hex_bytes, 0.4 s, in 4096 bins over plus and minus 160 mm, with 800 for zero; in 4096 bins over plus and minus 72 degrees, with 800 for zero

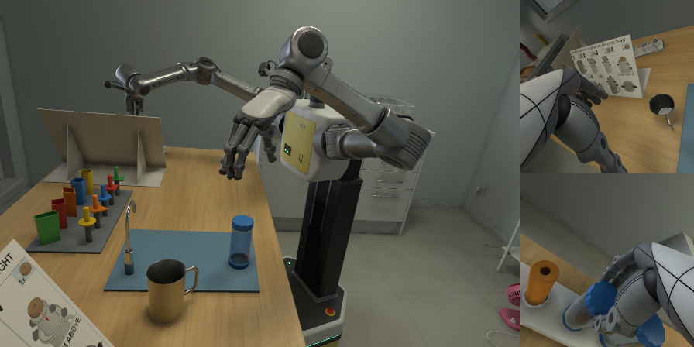R -534 430 1524, -1 100 -1, -9 1 100, 48, tips 13 18 134, 27 82 136, 7 83 135, -11 47 60. L 5 236 616, 0 100 0, 63 0 78, 104, tips 9 10 133, 25 -112 135, 6 -113 135, -11 -113 131. Base. Camera 601, 4 39 92, 99 -10 0

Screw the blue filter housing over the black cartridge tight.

7FC8087F57FF8007ED8A27F271482881D87980F80287C819800800800800800800800800800000800800800800800800800800800800800800800800800
